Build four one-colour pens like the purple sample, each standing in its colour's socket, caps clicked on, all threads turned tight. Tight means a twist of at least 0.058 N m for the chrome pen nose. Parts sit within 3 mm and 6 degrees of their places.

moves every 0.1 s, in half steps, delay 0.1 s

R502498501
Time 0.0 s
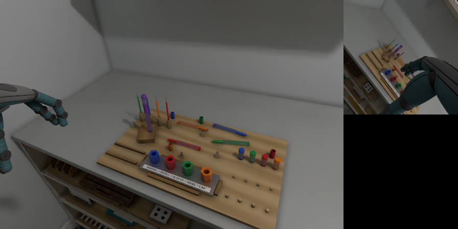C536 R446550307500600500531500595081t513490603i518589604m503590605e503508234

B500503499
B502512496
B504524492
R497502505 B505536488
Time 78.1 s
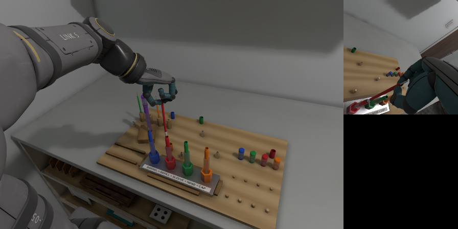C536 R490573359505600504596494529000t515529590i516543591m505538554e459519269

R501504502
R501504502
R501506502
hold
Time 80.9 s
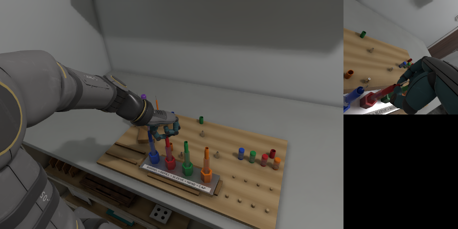C536 R490600359505600503596494529000t515529590i516544591m505538554e458518278

Rt500498500i500503500
Rt500497500i500503500
Rt500494500i499509500m500499503
Rt500496500m500500505
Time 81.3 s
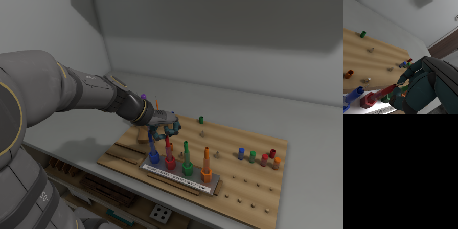C536 R490600359505600503596494529003t515526590i516547591m505537554e458518278

Rt500499500m500500505
Ri499503500m500500505
R501490502m500499504
R501472502500498500500
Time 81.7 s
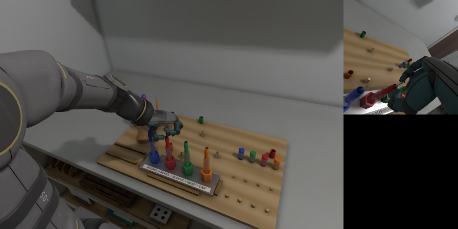C536 R490600359505600503596494529009t515524591i515555591m505537560e458518278

R494460514m500500502
R483460533500496500500
R472462561500492500500
R463462588500490500500
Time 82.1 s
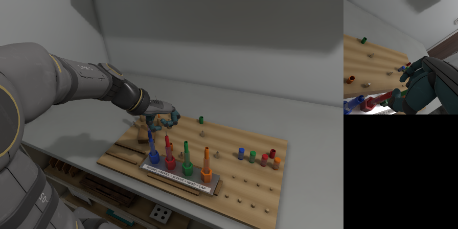C536 R487593365505600504595494532009t515524590i514555592m505536562e458518279

R454464606500488500500
R449468613499488498500
R450474615499488498500
R448478615500486500500
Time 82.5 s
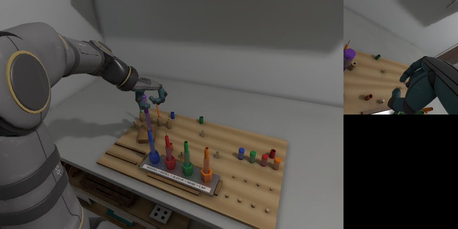C536 R479587382505600503592494538009t515524590i514555592m505536562e457519291

R448486615500486500500
R448492615500486500500
R448504615500488500500
R450518615502488499500
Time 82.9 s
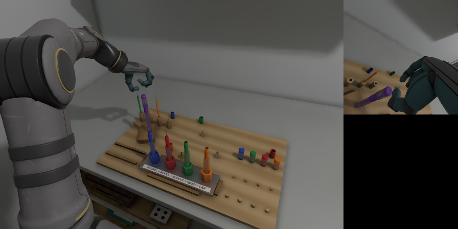C536 R468585407505600502588494546009t515524590i514555592m505536562e455528314

R455538603502488499500
R463556583502488499500
R477562556502490499500
R490554530
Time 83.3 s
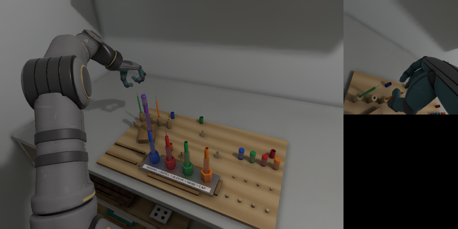C536 R461592422505600502585494552009t515524590i514555592m505536562e452538327

R499534512503496501500
R501516502
hold
hold
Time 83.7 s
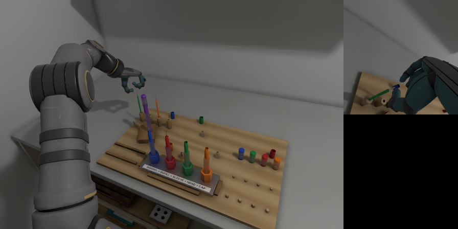C536 R460599425505600503584494554009t515524590i514555592m505536562e451542331

hold
hold
hold
R504500498
hold
R504498498
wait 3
R504518500
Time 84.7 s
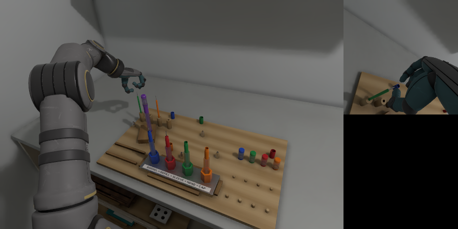C536 R460598425505600503584494554009t515524590i514555592m505536562e451541330

R507536501498502501500
R507546501
R504542500
R502528499
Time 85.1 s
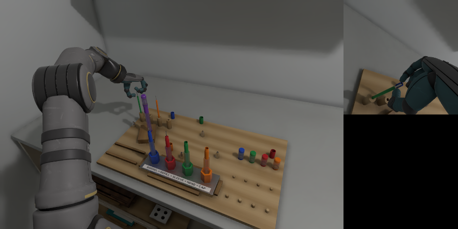C536 R461606425505600502584495553009t515524590i514555592m505536562e451543332

hold
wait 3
R503498501
hold
hold
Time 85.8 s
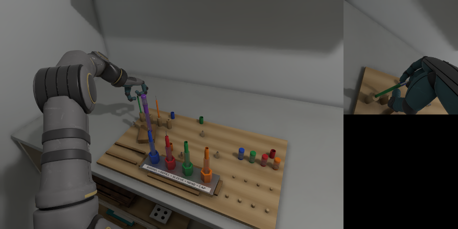C536 R461607425505600503584494553009t515524590i514555592m505536562e451544332

hold
Rt500502500i501497500
R500500500t500505500i501495500
hold
Ri500495500
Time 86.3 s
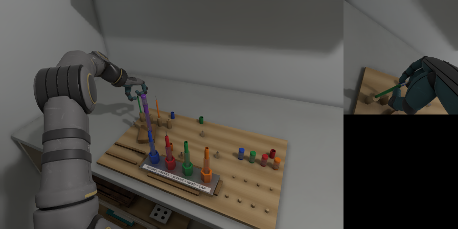C536 R461608425505600502584494553005t515527590i515552592m505536562e451544332

Ri500495500
R502498499i500495500
Rt500502500i501495500
Rt500503500i501495500
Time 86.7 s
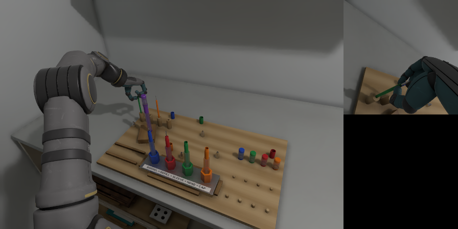C536 R461608425505600502584494553000t515529591i516546592m505536562e451544332

Rt500499500i500499500
Rt500502498i500498498m500500499
Rt500503497i500497497m500500497
hold
Rt501504499i501496499m500500497
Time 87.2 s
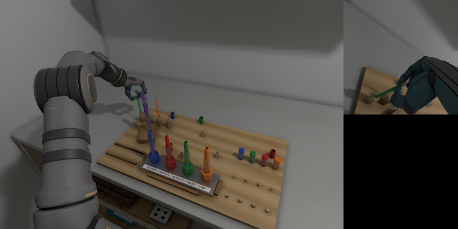C536 R461608425505600503584494553000t515530590i516545591m505537561e451544332

Rm500500497
hold
Ri500497498m500500497
Rt500503499i500498498
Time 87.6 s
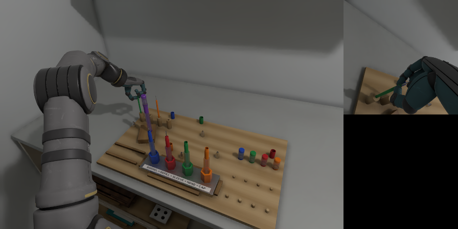C536 R461608425505600503584494553000t515530590i516544592m505537557e451544332

Rt500502499
Ri500498499
Rm500500501
R502498499
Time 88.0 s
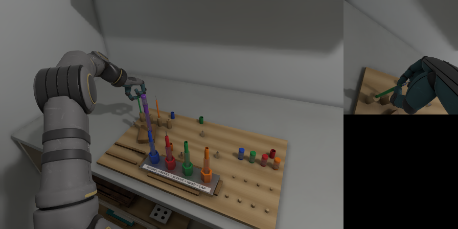C536 R461608425505600503584494553000t515530590i516545592m505537556e451544332

R502490499
R502482499
R502476499
R502474499
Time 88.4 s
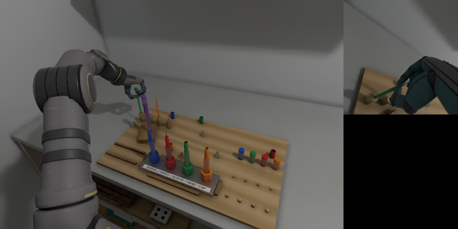C536 R461605425505600503584494553000t515530590i516545592m505537557e451543332

R502478499
R502482499
hold
hold
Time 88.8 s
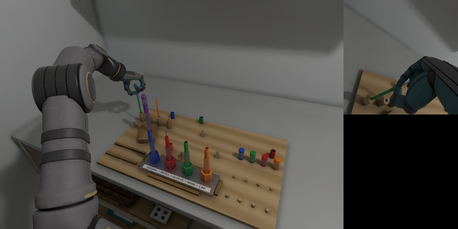C536 R461602425505600503584494553000t515530590i516545592m505537557e451543332

R502498499
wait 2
R502478499
R504458500
R515450499500502500500
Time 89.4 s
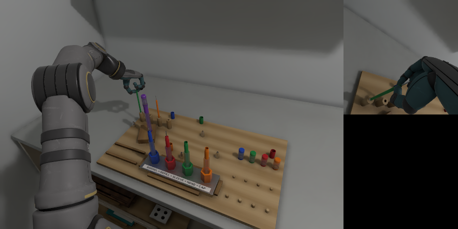C536 R461599426505600503584494553000t515530590i516545592m505537557e451543331

R529456495500506500500
R549456473500512500500
R563450448502516499500
R571448422502520499500
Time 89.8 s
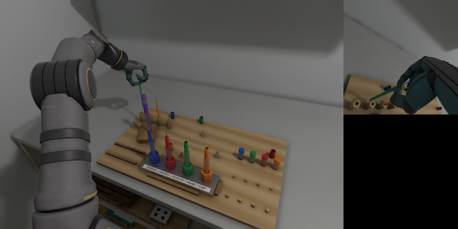C536 R468590421505600503588494548000t515530590i516545592m505537557e454538327

R568452408500520500500
R563458399500520500500
R562460395499520498500
R560464392499522498500t501503499i501497498
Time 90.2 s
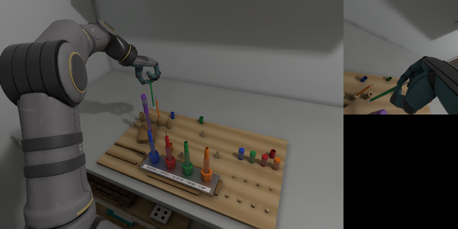C536 R479582406506600503592493538000t515530590i516545592m505537557e456528316

R557466391499522498500t501504499i501496498m500500499
R555470387499522498500
R553470386497522499500t500504498m500501498
R553472386498522501500
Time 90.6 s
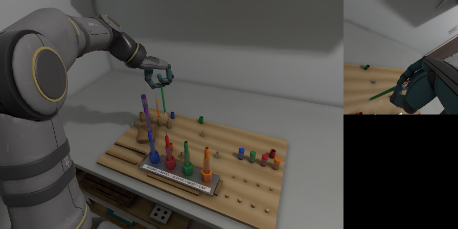C536 R490575382508600502597492523000t515530591i516545592m505537556e458520295

R551476387500522500500
R549480388499520498500
R546484394497520499500
R538492414497516499500
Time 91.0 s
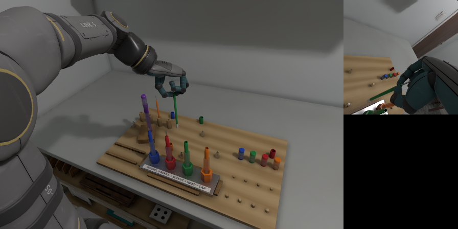C536 R499571361508600501599492510000t515531590i516545592m505538555e458518278

R527502437498512501500
R514504466
hold
R504500498t501502499i500497498
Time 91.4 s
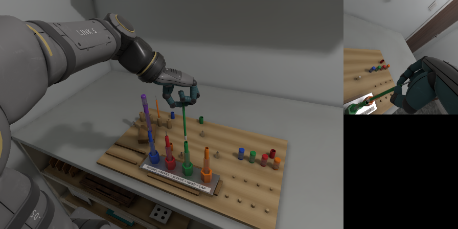C536 R503572353508600501600492504000t515531590i516545592m505538555e458519272

Rm500499501
Rm500499502
Ri500498499
hold
